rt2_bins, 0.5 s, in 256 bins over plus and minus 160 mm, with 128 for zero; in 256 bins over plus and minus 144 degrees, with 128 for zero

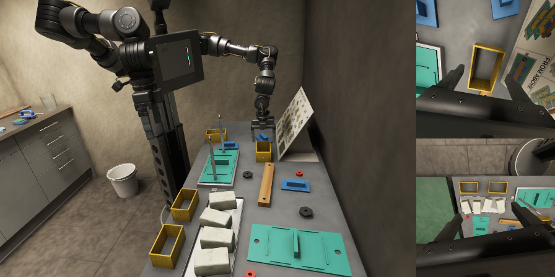R 508 -430 1217, 0 0 -100, -70 72 0, 110. L 506 177 896, 0 0 -100, 86 52 0, 92. Base. Camera 1117 -777 1486, -66 61 -44, 72 68 -13

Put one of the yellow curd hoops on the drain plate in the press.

0 128 128 128 128 128 128 0 131 120 99 128 128 128 42 128 128 128
